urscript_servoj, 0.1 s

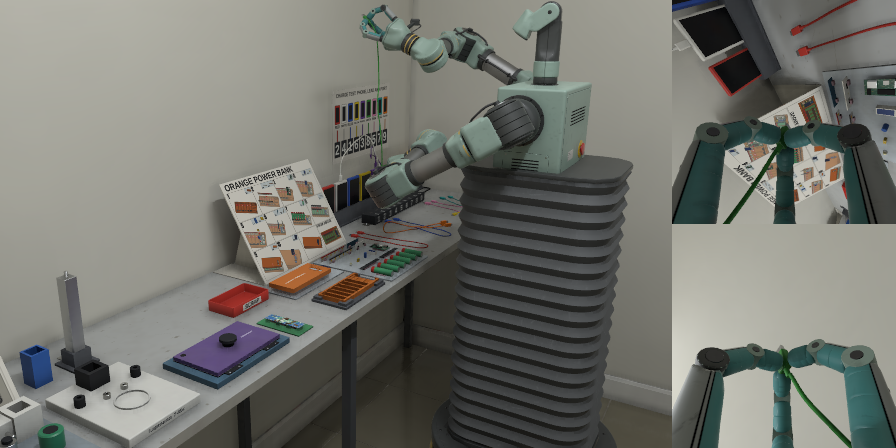R joints 118 12 -92 114 48 -128 -42, 561 9 696, 91 -1 42, 42 0 -91, 10, tips 0 -10 131, 13 5 132, -13 5 132. L joints 58 9 -76 115 77 -155 151, 524 4 184, 73 12 -67, -66 -11 -74, 7, tips 0 9 131, 12 -6 133, -11 -5 133. Torso joints 386. Base. Camera -455 1755 679, 52 -80 -29, -84 -54 0
servoj([2.0651, 0.2138, -1.6119, 1.9934, 0.8405, -2.2318, -0.7264]) # right
rq_move(237) # right
set_thumb([0.000, -0.010, 0.131]) # right
set_index([0.013, 0.005, 0.132]) # right
set_middle([-0.013, 0.005, 0.132]) # right
servoj([1.0075, 0.1538, -1.3209, 2.0082, 1.3401, -2.7013, 2.6439]) # left
rq_move(242) # left
set_thumb([0.000, 0.009, 0.131]) # left
set_index([0.012, -0.006, 0.133]) # left
set_middle([-0.011, -0.005, 0.133]) # left
set_torso([0.386])
set_base([0.000, 0.000, 0.0000])

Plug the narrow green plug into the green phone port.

servoj([2.0655, 0.2107, -1.6114, 1.9909, 0.8419, -2.2320, -0.7273]) # right
rq_move(255) # right
set_thumb([0.000, 0.005, 0.119]) # right
set_index([-0.010, -0.006, 0.111]) # right
set_middle([0.011, -0.007, 0.111]) # right
servoj([1.0073, 0.1564, -1.3207, 2.0108, 1.3384, -2.6985, 2.6423]) # left
rq_move(245) # left
set_thumb([0.000, -0.005, 0.121]) # left
set_index([-0.013, 0.006, 0.110]) # left
set_middle([0.014, 0.006, 0.109]) # left
set_base([-0.001, -0.043, -0.0005])
